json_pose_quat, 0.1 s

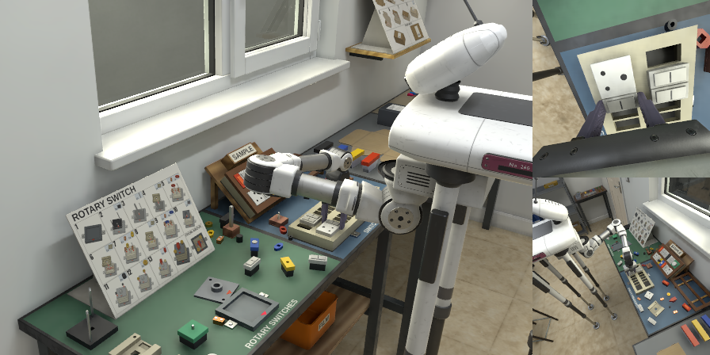R 507 -256 55, 1 0 -100, 100 -7 1, 54. Base. Camera -72 1303 971, 43 -80 -42, -88 -48 3
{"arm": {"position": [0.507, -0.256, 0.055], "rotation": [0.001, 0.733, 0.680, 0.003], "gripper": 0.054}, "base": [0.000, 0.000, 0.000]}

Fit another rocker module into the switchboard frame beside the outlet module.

{"arm": {"position": [0.507, -0.256, 0.047], "rotation": [0.000, 0.733, 0.680, -0.001], "gripper": 0.044}}
